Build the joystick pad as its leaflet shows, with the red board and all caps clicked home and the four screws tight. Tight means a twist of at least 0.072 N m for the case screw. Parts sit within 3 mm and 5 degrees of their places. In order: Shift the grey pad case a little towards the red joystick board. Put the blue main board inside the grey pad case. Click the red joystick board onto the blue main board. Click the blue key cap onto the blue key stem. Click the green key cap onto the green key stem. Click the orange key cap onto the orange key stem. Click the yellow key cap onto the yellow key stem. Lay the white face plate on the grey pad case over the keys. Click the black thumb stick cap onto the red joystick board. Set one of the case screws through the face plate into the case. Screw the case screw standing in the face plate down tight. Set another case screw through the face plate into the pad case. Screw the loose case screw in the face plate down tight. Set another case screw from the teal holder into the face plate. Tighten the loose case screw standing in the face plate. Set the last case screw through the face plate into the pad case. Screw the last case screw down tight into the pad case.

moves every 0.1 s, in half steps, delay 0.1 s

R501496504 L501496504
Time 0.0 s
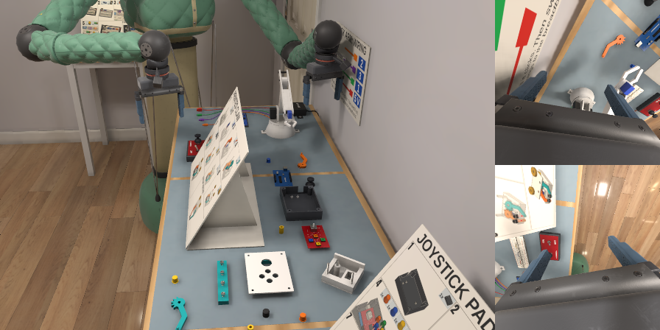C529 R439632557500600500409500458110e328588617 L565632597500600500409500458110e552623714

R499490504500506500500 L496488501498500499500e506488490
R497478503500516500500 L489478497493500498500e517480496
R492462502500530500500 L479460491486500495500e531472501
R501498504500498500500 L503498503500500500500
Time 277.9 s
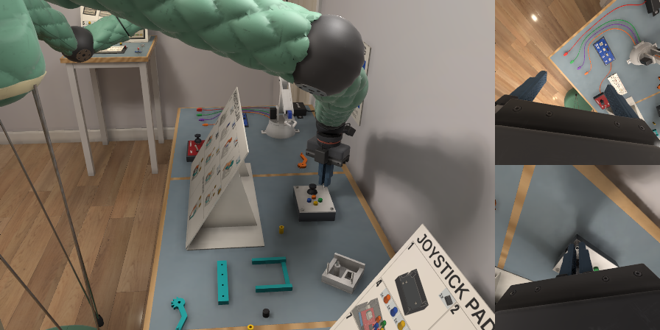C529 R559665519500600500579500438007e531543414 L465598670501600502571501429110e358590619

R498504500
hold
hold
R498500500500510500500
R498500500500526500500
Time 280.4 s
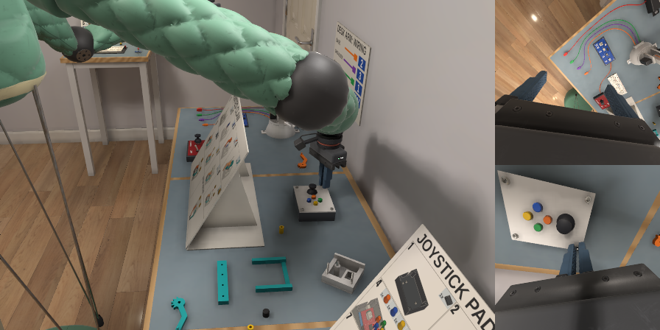C529 R559666519500600500474500597007e525556408 L465598670501600502571501429110e358590619

R496500499500608500500
R496500499500608500500e494522516
R496500499500608500500
R496500501500608500500
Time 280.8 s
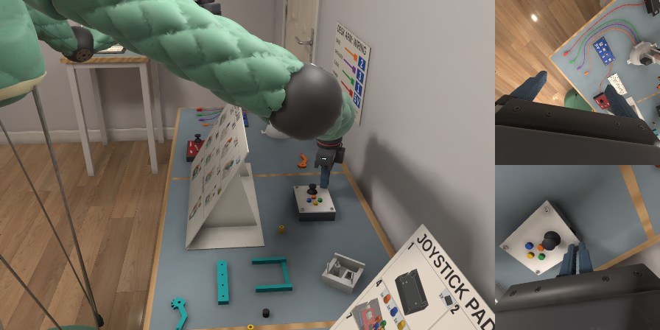C529 R559666519500600500562500579007e523559407 L465598670501600502571501429110e358590619

R496500501500608500500
R496500501500600500500
R496500501500564500500
hold
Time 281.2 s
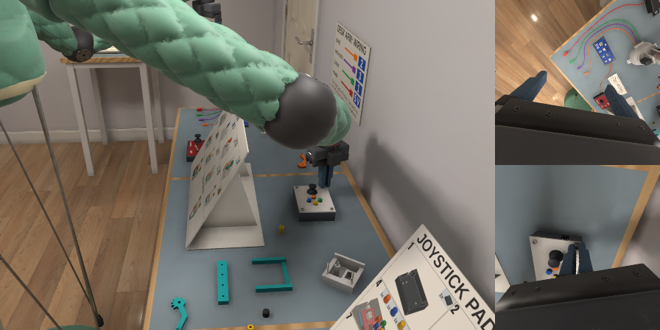C529 R559666519500600499597500526007e521563407 L465598670501600502571501429110e358590619

R496500501502504500500
hold
hold
R498496500
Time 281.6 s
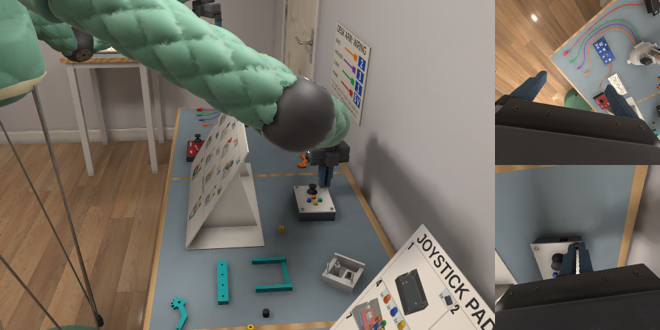C529 R559666519500600500598500522007e521563407 L465598670501600502571501429110e358590619

hold
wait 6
R496496499500500500510
R496496499500500500508
hold
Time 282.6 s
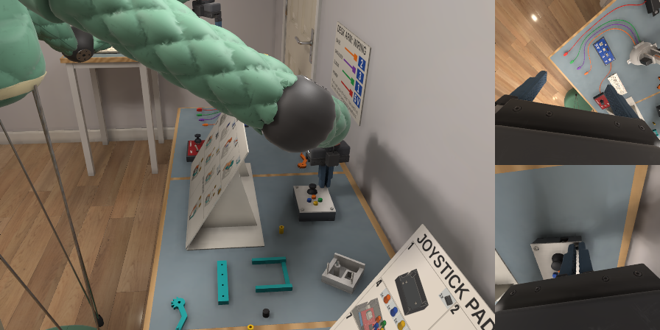C529 R559666519500600500598500522016e521563406 L465598670501600502571501429110e358590619

hold
R498496500
R498496500500494500500
R498498500500482500500
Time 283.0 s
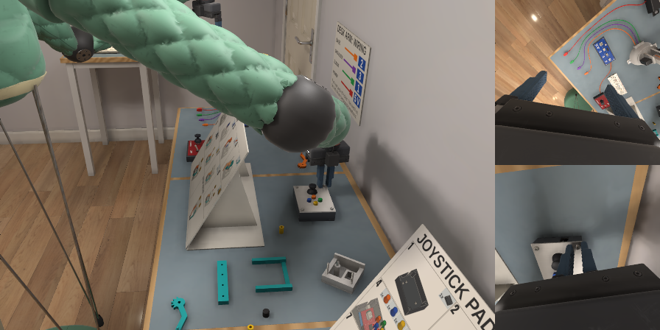C529 R559666519500600500597500524015e521563407 L465598670501600502571501429110e358590619

R498500499500454500500
R496498501500420498500
R498496500500400498500
R498494500500394500500
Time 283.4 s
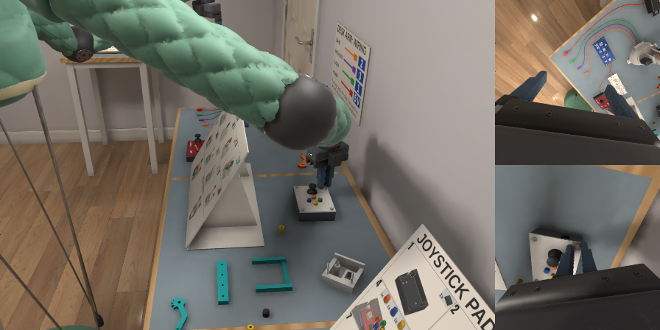C529 R559666519500600500578500563015e522561407 L465598670501600502571501429110e358590619

R498496499500394500500
R498496499500394500500e512486524
R496496501500394500500
R498494500500396500500
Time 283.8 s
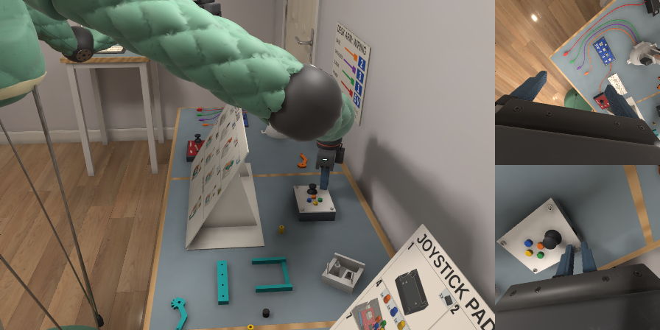C529 R559666519500600500507500600015e524557408 L465598670501600502571501429110e358590619

R496496499500396500500
R498494500500396500500
R496496501500394500500
R496496501500396500500
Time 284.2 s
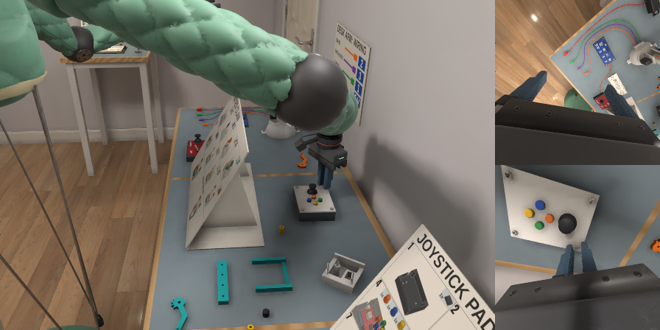C529 R559666519500600500433500574015e526554409 L465598670501600502571501429110e358590619

R498496499500396500500
R498496499500392500500e508492523
R498496499500394500500
R498494500500394500500
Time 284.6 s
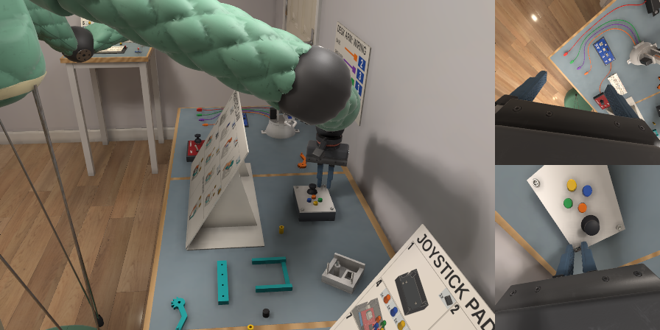C529 R559666519500600500400500503015e527551410 L465598670501600502571501429110e358590619

R498496500500394500500
R498496500500392500500
R498496499500396500500e508494525
R498496499500396500500
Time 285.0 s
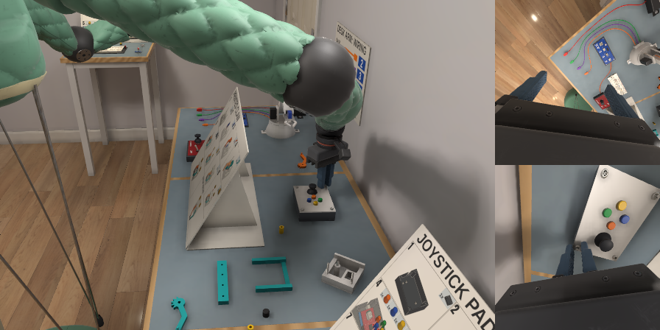C529 R559666519500600500430500429015e528548411 L465598670501600502571501429110e358590619

R498494500500396500500
R496496499500394500500
R496496501500394500500
R498496499500396500500
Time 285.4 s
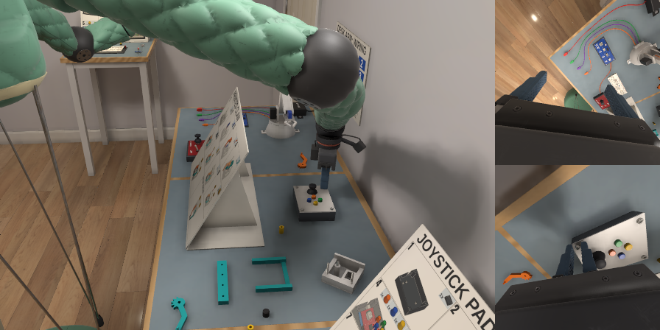C529 R559666519500600500503500400015e529546412 L465598670501600502571501429110e358590619

R498496499500394500500e507494527
R498496499500396500500
R498494500500420500500
R496496499498464500500
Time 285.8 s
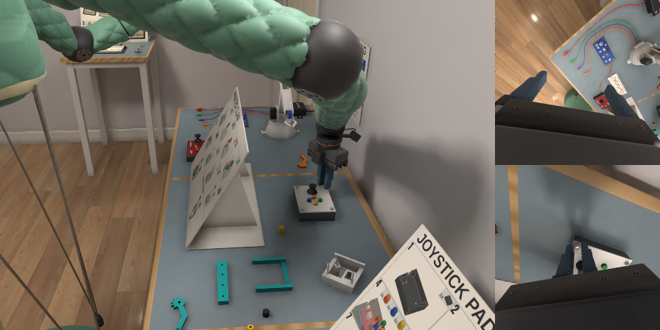C529 R559666519500600500575500434015e530544413 L465598670501600502571501429110e358590619

hold
hold
R498496500500500498485
hold
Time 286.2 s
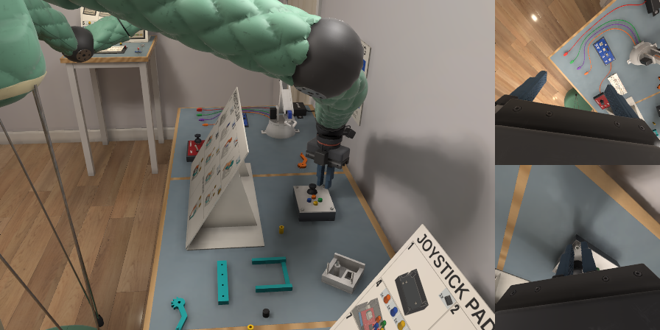C529 R559666519500600500578500437015e531543414 L465598670501600502571501429110e358590619

hold
hold
hold
R498496499500508500500
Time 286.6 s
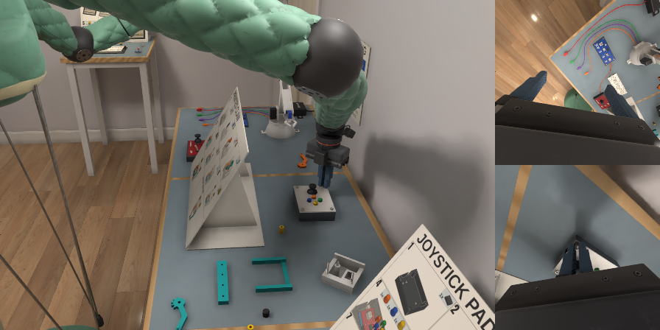C529 R559666519500600499578500437007e531543414 L465598670501600502571501429110e358590619

R498496499500518500500
R498496499500546500500
R496496501502580500500
R496496501502600500500
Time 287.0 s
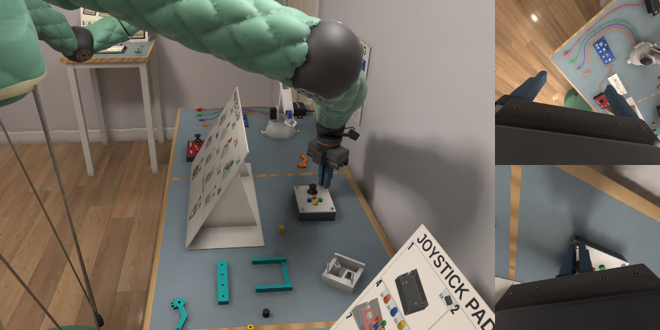C529 R559666519500600500551500414007e530545413 L465598670501600502571501429110e358590619

R496496499500606500500
R498496499500606500500e498516515
R498496499500606500500
R498496500500606500500
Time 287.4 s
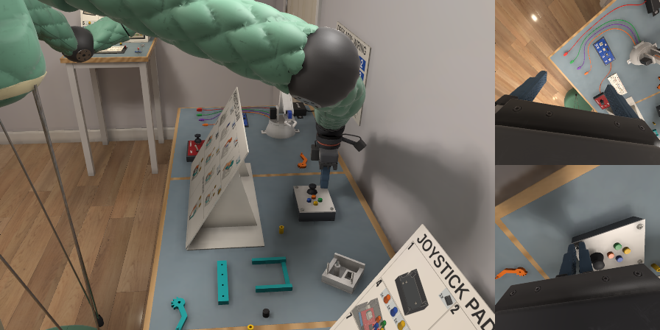C529 R559666519500600500463500407007e529547412 L465598670501600502571501429110e358590619

R498496500500606500500
R496496499500608500500
R496496499500606498500
R498496499500606498500e498516515
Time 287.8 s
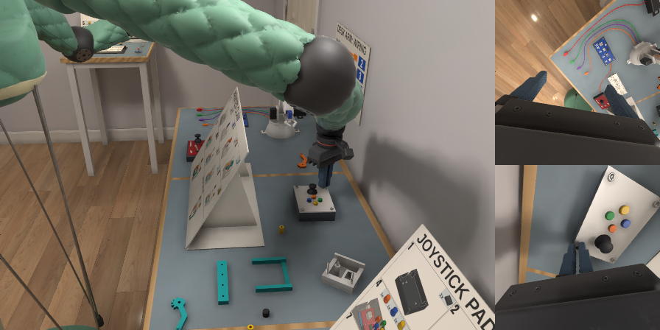C529 R559666519500600500407500464007e528550411 L465598670501600502571501429110e358590619

R498496500500606500500
R498496500500606500500
R496496501500606500500
R496496499500606500500
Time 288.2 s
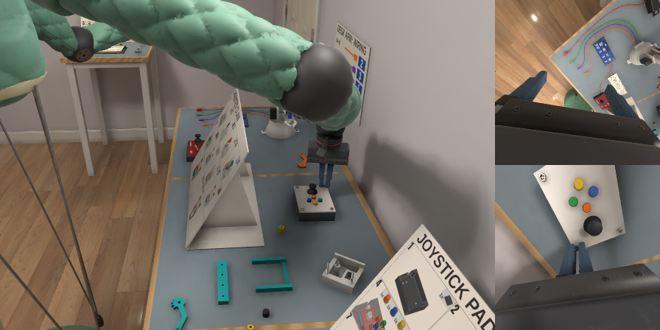C529 R559666519500600500410500543007e527553410 L465598670501600502571501429110e358590619

R496496499500604498500
R498498499500606498500
R498496500500606500500e496518516
R496496501500604500500
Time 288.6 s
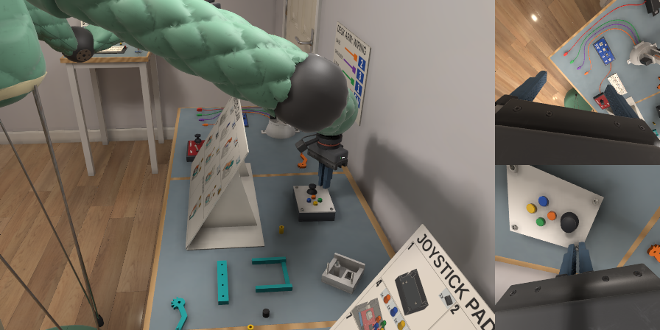C529 R559666519500600500459500591007e525555409 L465598670501600502571501429110e358590619

R496496501500608500500
R498496499500608500500
R498496499500606500500
R496496501500606498500
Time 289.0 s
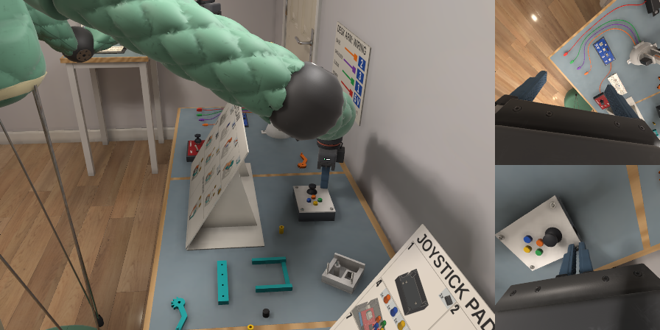C529 R559666519500600500539500592007e523559407 L465598670501600502571501429110e358590619

R496496501500606498500e494522516
R498496500500604500500
R498496500500606500500
R498496499500578500500
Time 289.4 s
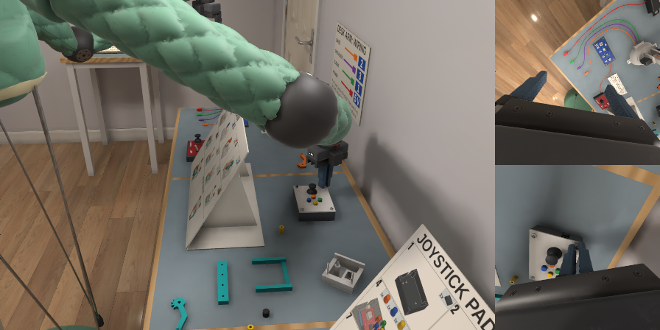C529 R559666519500600500596500528007e521563407 L465598670501600502571501429110e358590619

R498496499500536500500
hold
hold
R498496499500498500510
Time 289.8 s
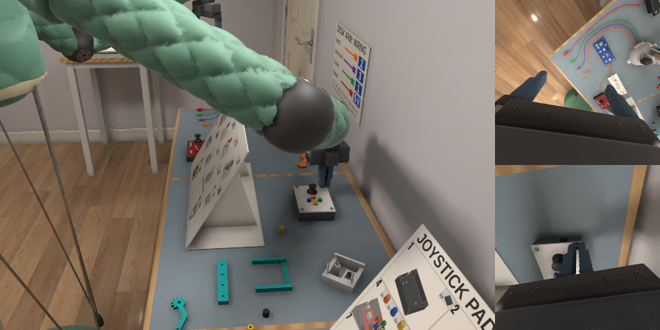C529 R559666519500600500598500520007e521564407 L465598670501600502571501429110e358590619

R498496499500500500508
hold
hold
R496496501500496500500
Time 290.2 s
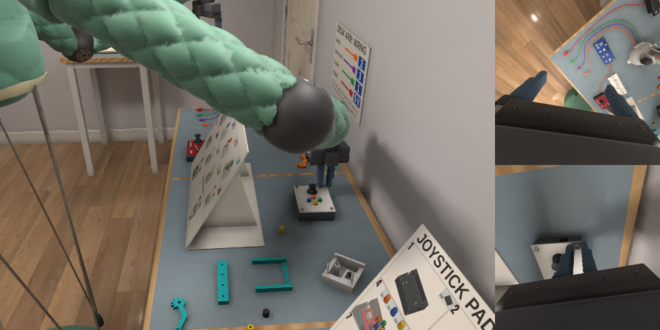C529 R559666519500600500598500520015e521563406 L465598670501600502571501429110e358590619

R496496501500486500500
R498496500500470500500
R498496499500438500500
R498496499500408500500e509490520
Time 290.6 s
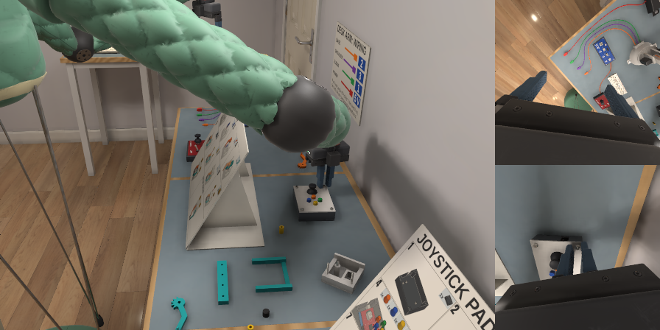C529 R559666519499600500589501545015e521563407 L465598670501600502571501429110e358590619

R498496500502396500500
R498496500502396500500
R496496501500394498500
R498494500500394498500e510490524
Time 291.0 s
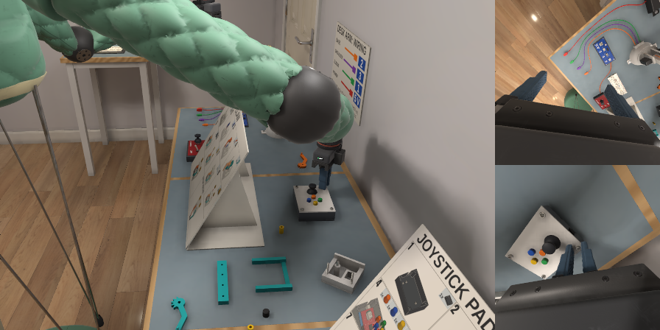C529 R559666519500600500529500596015e523559408 L465598670501600502571501429110e358590619

R496496499500394500500
R498496500500394500500
R496498501500392500500
R498494500500392500500
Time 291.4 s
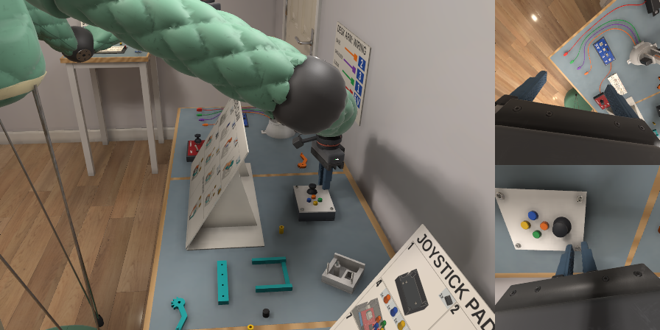C529 R559666519500600500450500587015e525555409 L465598670501600502571501429110e358590619

R498496499500394500500e510490524
R498496499500394500500
R498494500500392500500
R496496501500392500500
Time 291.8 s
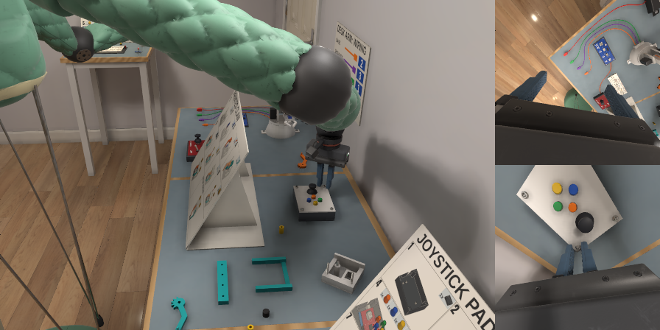C529 R559666519500600500403500523015e527552410 L465598670501600502571501429110e358590619

R498496500500394500500
R498496499500394500500
R498496499500394500500
R498496499500394500500e508492525
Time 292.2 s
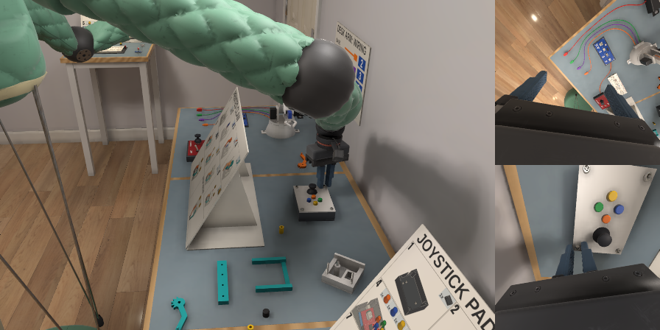C529 R559666519500600500417500445015e528550411 L465598670501600502571501429110e358590619

R498496500500394500500
R498496500500392500500
R496496499500394500500
R496496499500394500500
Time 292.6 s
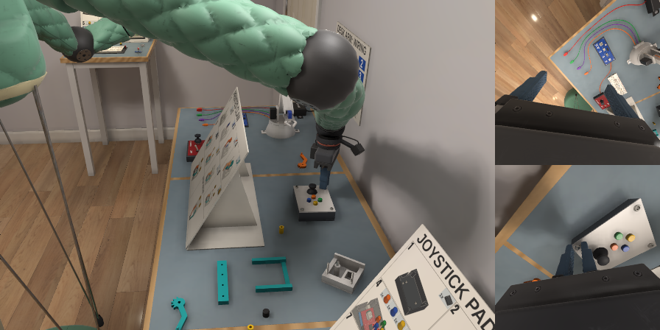C529 R559666519500600500482500402015e529547412 L465598670501600502571501429110e358590619

R498496499500394500500
R498496500500394500500
R498496500500392500500e507494527
R496496501500402498500
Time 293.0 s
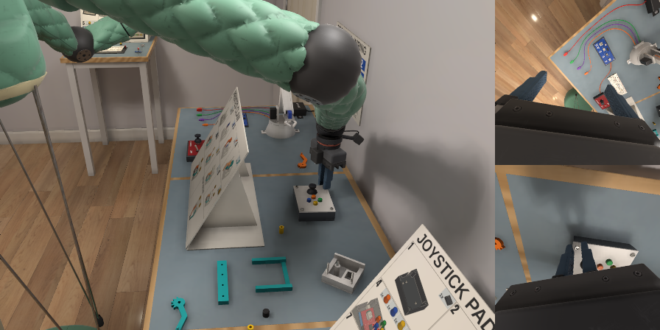C529 R559666519500600500567500426015e530545413 L465598670501600502571501429110e358590619

R498494500500442498500
hold
hold
R498496500500500500485
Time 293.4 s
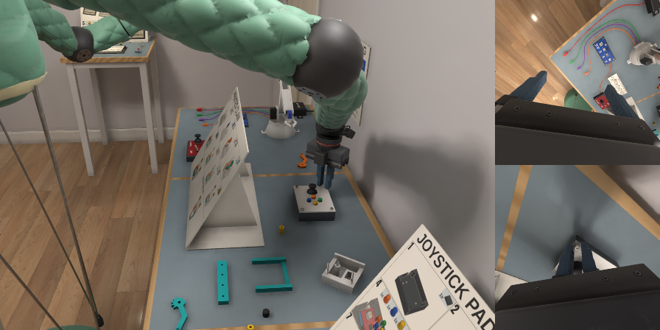C529 R559666519500600500578500438015e531544414 L465598670501600502571501429110e358590619

hold
hold
R496496499
hold
R496496499500508500500
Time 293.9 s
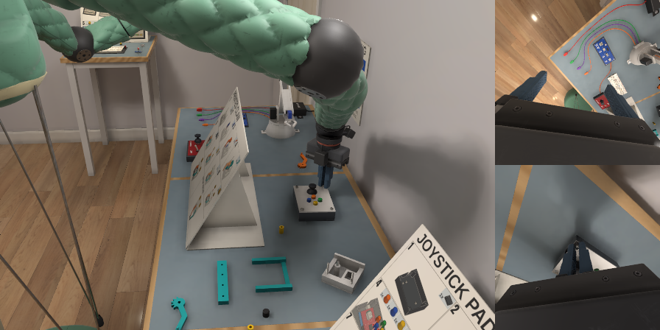C529 R559666519500600500578500438007e531544414 L465598670501600502571501429110e358590619

R496496499500518500500
R498496499500546500500
R498496500500580500500
R496496501500602500500
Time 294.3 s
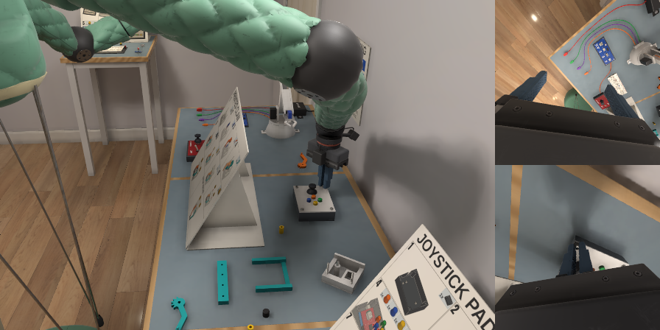C529 R559666519500600500551500414007e530545413 L465598670501600502571501429110e358590619

R496496501500606500500
R498496499500606500500e498516515
R498496499500606500500
R498496499500608500500
